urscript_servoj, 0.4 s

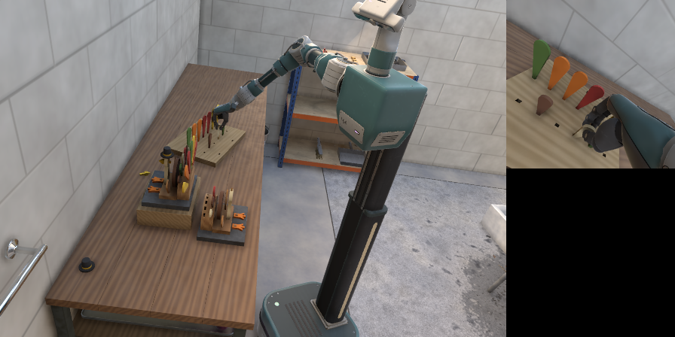R joints 97 100 -146 79 28 -11 86, 292 -685 91, 3 -3 -100, 73 -68 5, 1, tips 15 37 124, 23 53 125, 5 53 125, -10 41 57, -22 41 52. Torso joints 862. Base. Camera 859 897 960, -37 -75 -54, -92 36 13
servoj([1.6997, 1.7508, -2.5534, 1.3712, 0.4869, -0.1982, 1.4940])
rq_move(253)
set_thumb([0.015, 0.037, 0.124])
set_index([0.023, 0.053, 0.125])
set_middle([0.005, 0.053, 0.125])
set_ring([-0.010, 0.041, 0.057])
set_little([-0.022, 0.041, 0.052])
set_torso([0.862])
set_base([0.000, 0.000, 0.0000])

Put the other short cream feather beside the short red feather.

servoj([1.3153, 1.8155, -2.0997, 1.4777, 0.7615, -0.2493, 1.2157])
rq_move(255)
set_thumb([0.017, 0.054, 0.117])
set_index([0.021, 0.044, 0.121])
set_middle([0.005, 0.045, 0.121])
set_ring([-0.010, 0.043, 0.056])
set_little([-0.022, 0.042, 0.051])
set_base([0.000, 0.000, 0.0001])
